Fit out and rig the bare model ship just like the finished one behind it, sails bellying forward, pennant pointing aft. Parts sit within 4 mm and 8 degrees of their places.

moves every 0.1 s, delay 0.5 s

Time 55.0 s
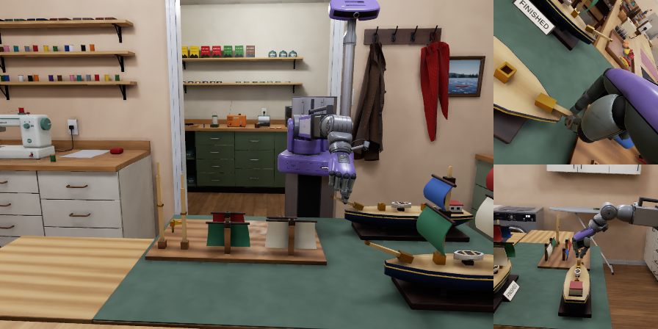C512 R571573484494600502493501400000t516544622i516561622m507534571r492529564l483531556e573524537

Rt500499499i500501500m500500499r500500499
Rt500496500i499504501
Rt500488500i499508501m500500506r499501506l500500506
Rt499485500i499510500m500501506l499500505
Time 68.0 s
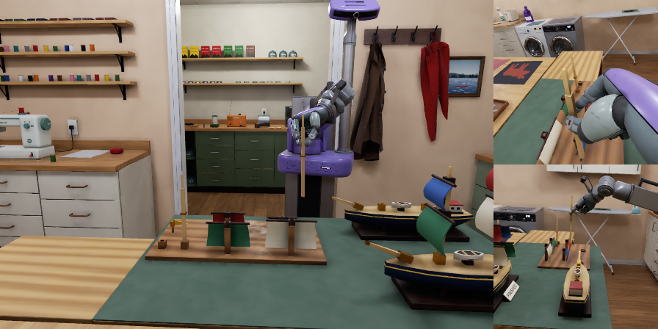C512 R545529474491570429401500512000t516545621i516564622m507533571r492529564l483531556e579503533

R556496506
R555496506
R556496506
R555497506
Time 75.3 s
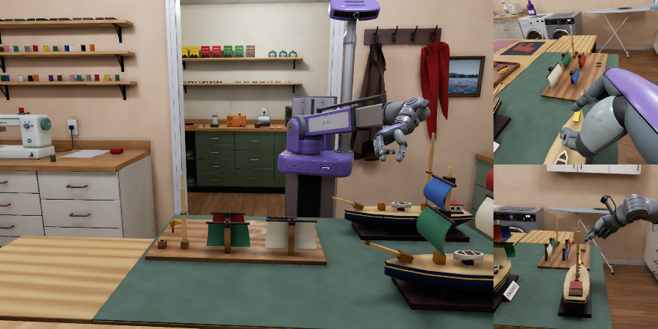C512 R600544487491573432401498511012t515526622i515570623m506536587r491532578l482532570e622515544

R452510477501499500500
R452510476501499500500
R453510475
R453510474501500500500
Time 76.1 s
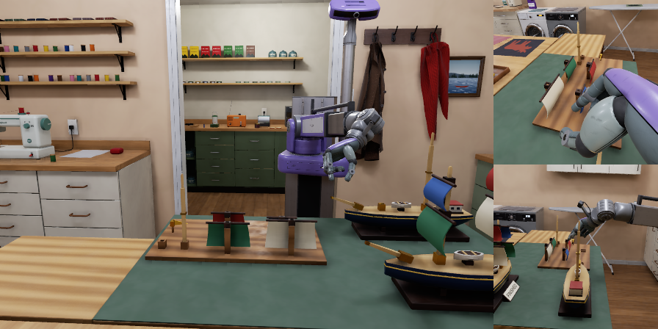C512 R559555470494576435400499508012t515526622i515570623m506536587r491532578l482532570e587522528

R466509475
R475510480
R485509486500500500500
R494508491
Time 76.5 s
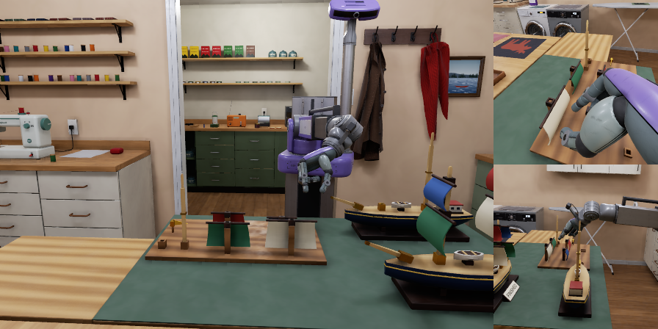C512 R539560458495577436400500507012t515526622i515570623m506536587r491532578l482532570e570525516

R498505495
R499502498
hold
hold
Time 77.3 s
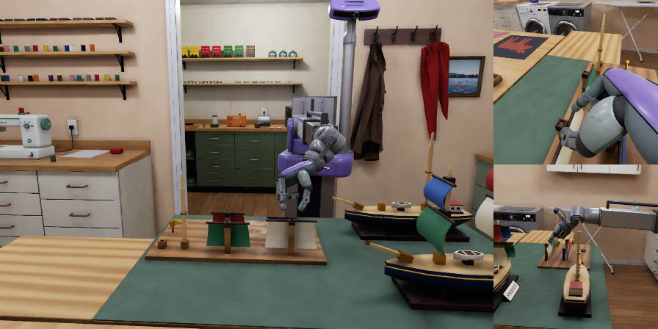C512 R528566447495578437400500507012t515526622i515570623m506536587r491532578l482532570e560530505

R500498502
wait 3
R499502498
R499506495
R498511492
R498514490500500499500
R498512491
R499507493
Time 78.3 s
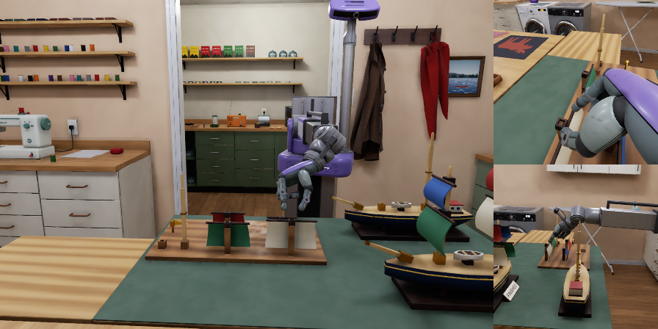C512 R528566447495578437400500507012t515526622i515570623m506536587r491532578l482532570e560530505

R499503497
hold
hold
hold
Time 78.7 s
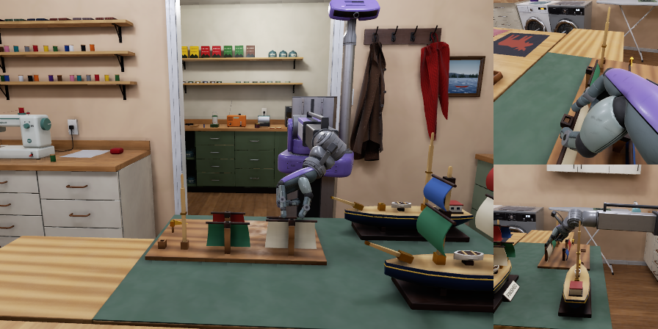C512 R527571443496578438400500507012t515526622i515570623m506536587r491532578l482532570e559535500

Rt500503500i500494499
Rt500506500i501493499
Rt500509500
Rt500509500i501495499
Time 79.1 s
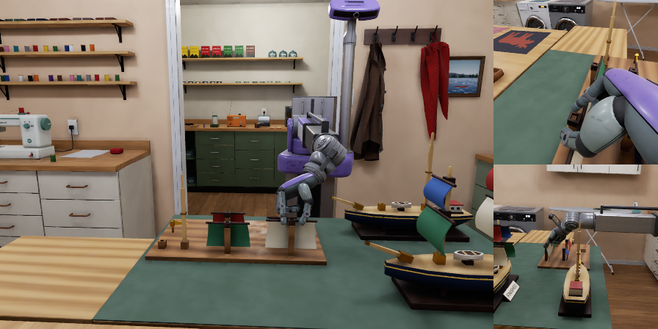C512 R527573442496578437400500507012t515526622i515570623m506536587r491532578l482532570e559536499

Rt500503500i500495499
Ri499506501
Rt501503498i500501500m500500499r500499499
Rt501510496i501495499m500498496r501499496l501499497
Rt502514495i502486497m500498496l502499496
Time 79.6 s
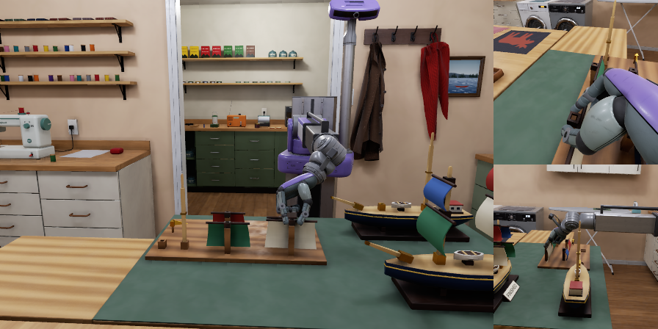C512 R527573442496578437400500507002t515532622i516564622m507536587r491532578l482532570e559536499

Rm500498496r500499496
Rt501512496m500498496r500499496l502500496
Rm500498496r500499496l501499496
Rm500499496r500499496l501499496
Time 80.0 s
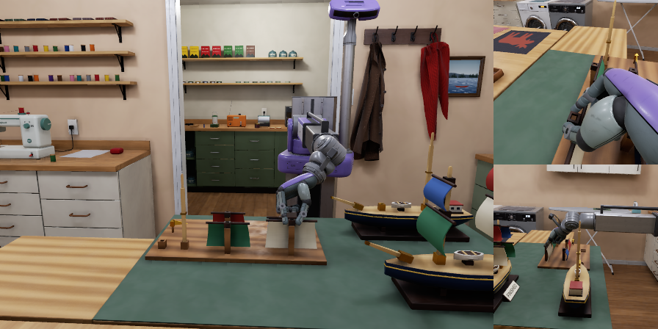C512 R527573442496578437400500507000t515535621i516565622m507536586r491532578l482532570e559536499

Rm500499496r500499496l500499496
Rm500499496r500499496
R499496502m500499496r500499496l500500497
R499491502m500499496r500499496
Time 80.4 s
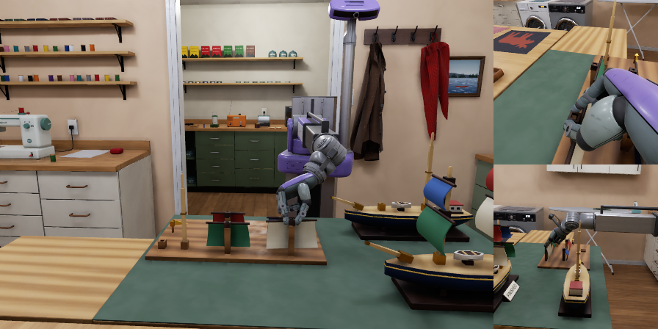C512 R527573442496578437400500507000t516537621i516563622m507533581r492530574l483531564e559536499

R501486502500499500500
R503481503500498500500m500500497r500500496l500501499
R510476508500495500500
R520474516500490501500
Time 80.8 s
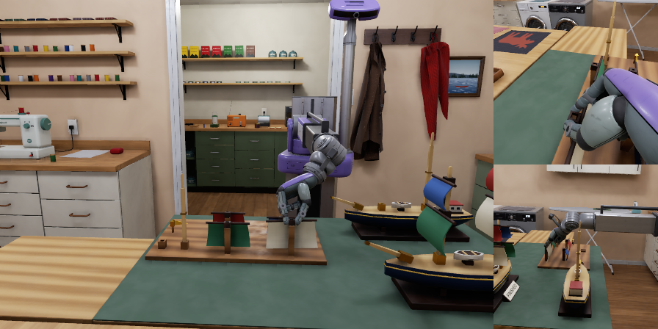C512 R527573442496578437400500507000t515537621i516563622m507532576r492529569l483530559e559536499

R530474522500486501500m500501498r500501497
R537474526501483501500
R540475527501481501500
R541476527501481500500
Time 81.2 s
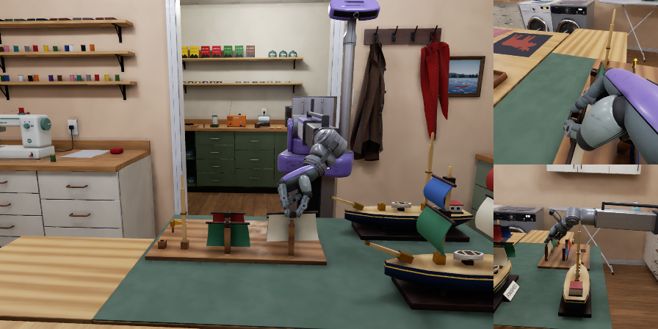C512 R529565443498578438400500504000t515537621i516563622m507532572r492528565l483531557e560529501

R542477526501480500500
R541477525501480500500
R541476524501480501500
R541477522501480501500
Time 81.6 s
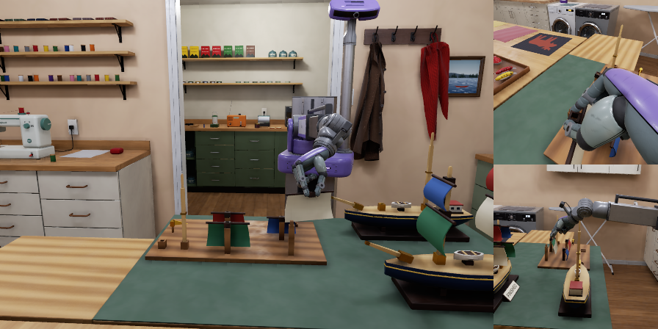C512 R545555453511579440402498480000t515537621i516563622m507533570r492529564l483531557e567521517

R542477520501480500500
R542477518501480500500
R541477516501480500500
R542476515501480500500
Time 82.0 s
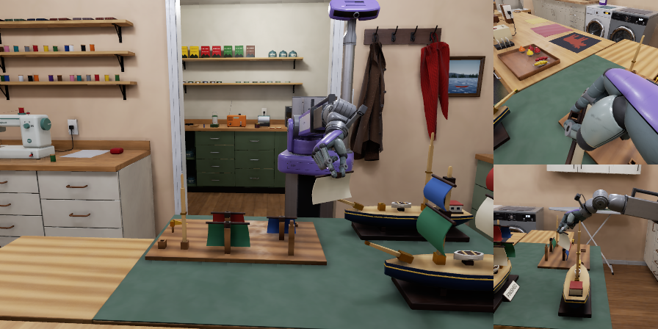C512 R564545463526580447412498453000t515537621i516563622m507533570r492529564l483531556e573512530

R543476514501480500500
R542476512501480500500
R542477511501480500500
R543477509501480500500
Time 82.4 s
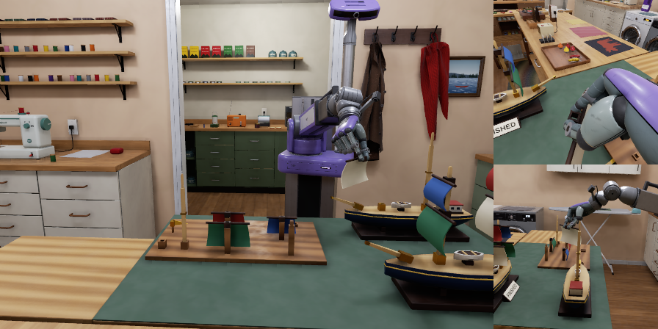C512 R583536471539581457429497430000t515537621i516563622m507533570r492529564l483531556e579504538

R543476508502480500500
R543477507502479500500
R540479506501481500500
R536483504501483500500
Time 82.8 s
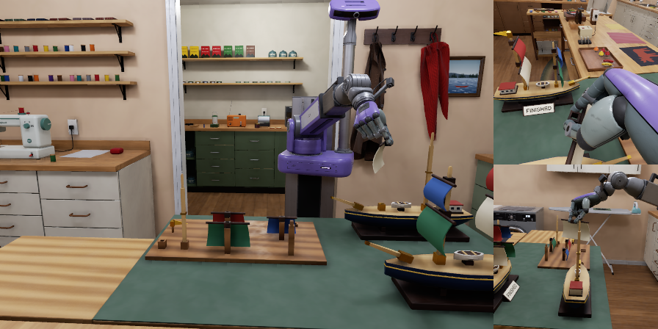C512 R602527476549583471452498412000t515537621i516563622m507533570r492529564l483531556e585496540

R528489503501487500500
R519495503501491500500
R510501502500495500500
R503507501
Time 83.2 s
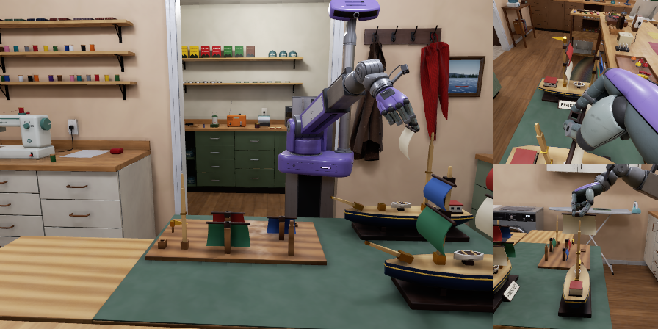C512 R620517480554584488479499402000t515537621i516563622m507533570r492529564l483531556e592487537

R500507501500499499500
hold
hold
hold
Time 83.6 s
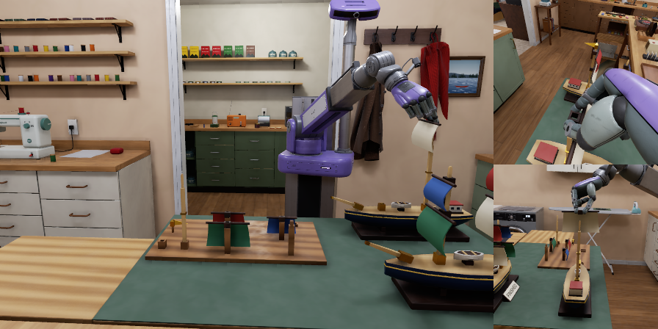C512 R630515481554584496493500400000t515537621i516563622m507533570r492529564l483531556e597484533

hold
hold
R499500500
hold
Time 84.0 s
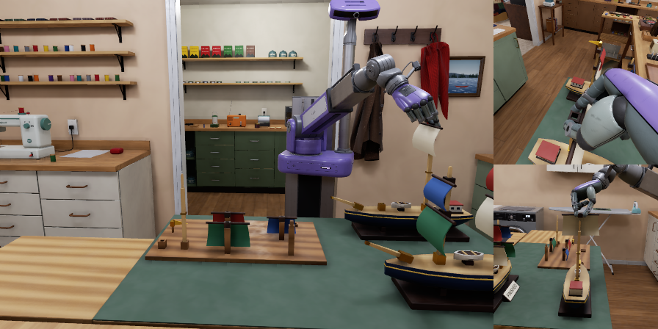C512 R630517481555584497494500400000t515537621i516563622m507533570r492529564l483531556e596486533

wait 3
R499500502498501501500
R498501502497501501500
R499502503497501501500
R499502502497501501500
R499503502
R499504501
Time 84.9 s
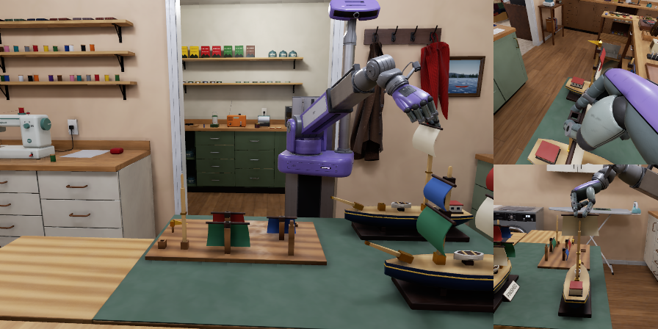C512 R630518480554584496494500400000t515537621i516563622m507533570r492529564l483531556e597487534

R499504501
R499504501
R499505501
R499505501
